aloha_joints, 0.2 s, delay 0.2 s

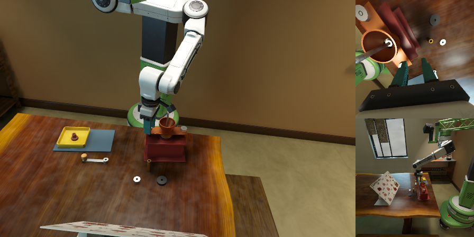R joints -110 91 120 103 -83 -61 80, 523 356 182, 0 0 -100, 97 25 0, 36. Torso joints 543. Base. Camera 1128 752 800, -72 -33 -61, -49 87 11
[-1.915, 1.580, 2.088, 1.803, -1.454, -1.065, 1.404, 0.38, 0.543, 0.000, 0.000, 0.000]

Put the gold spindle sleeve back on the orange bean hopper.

[-1.861, 1.500, 2.035, 1.669, -1.446, -1.119, 0.538, 0.34, 0.546, 0.000, 0.000, 0.000]
